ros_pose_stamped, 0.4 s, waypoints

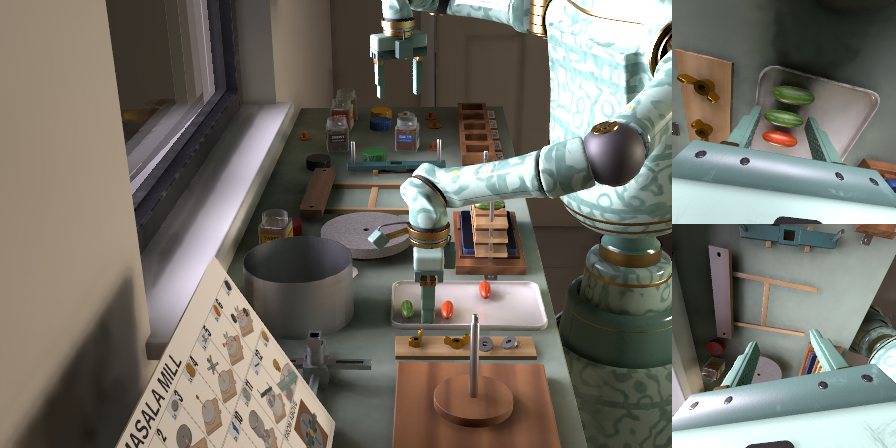R 399 -303 251, 0 1 -100, -100 1 0, 71. L 549 221 25, 0 -1 -100, -36 -93 1, 62. Base. Camera 1072 1487 774, -26 -88 -40, -95 29 -4
right_pose: {position: {x: 0.3991, y: -0.3028, z: 0.2506}, orientation: {x: -0.705, y: 0.709, z: 0.003, w: 0.005}}
right_gripper: {position: 0.0706}
left_pose: {position: {x: 0.5487, y: 0.2214, z: 0.0245}, orientation: {x: 0.983, y: -0.183, z: 0.003, w: 0.007}}
left_gripper: {position: 0.0615}
base: {forward: 0.0000, left: 0.0000, turn_left: 0.000}

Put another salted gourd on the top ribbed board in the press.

right_pose: {position: {x: 0.3990, y: -0.3029, z: 0.2505}, orientation: {x: -0.705, y: 0.709, z: 0.003, w: 0.005}}
left_pose: {position: {x: 0.5486, y: 0.2217, z: 0.0240}, orientation: {x: 0.983, y: -0.182, z: 0.003, w: 0.007}}
left_gripper: {position: 0.0599}
base: {forward: 0.0000, left: 0.0001, turn_left: 0.000}
